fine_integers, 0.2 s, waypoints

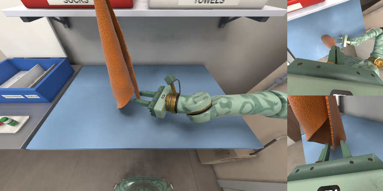R 451 16 926, 44 83 -34, 88 -47 1, 34. L 469 92 1256, 15 -33 -93, -57 -80 19, 3. Base. Head 0 50. Camera 206 0 1229, 64 0 -77, 0 -100 0
45051,1615,92619,-18627,-11320,-13198,3361,46881,9183,125644,27219,-8292,3567,255,0,0,0,-6,8727

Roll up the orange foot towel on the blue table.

45513,2612,92259,-18607,-11198,-13149,3361,46861,9184,125687,27215,-8273,3568,0,-3,0,0,-6,8719
